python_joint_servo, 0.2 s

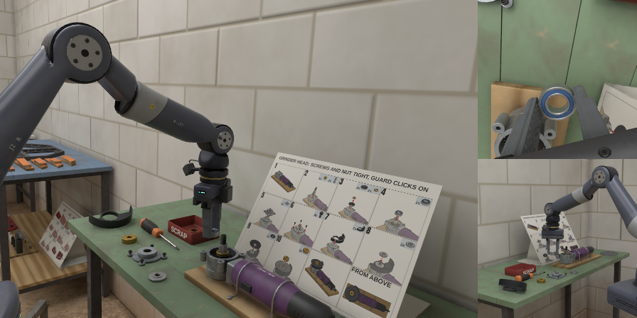R joints -20 45 67 0 68 61, 568 188 88, 1 0 -100, 65 76 0, 35. Torso joints 453. Camera 348 -617 411, 32 93 -17, 95 -32 6
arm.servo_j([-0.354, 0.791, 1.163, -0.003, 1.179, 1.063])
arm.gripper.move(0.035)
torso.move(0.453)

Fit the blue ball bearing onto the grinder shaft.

arm.servo_j([-0.311, 0.723, 1.139, -0.001, 1.272, 0.731])
arm.gripper.move(0.000)
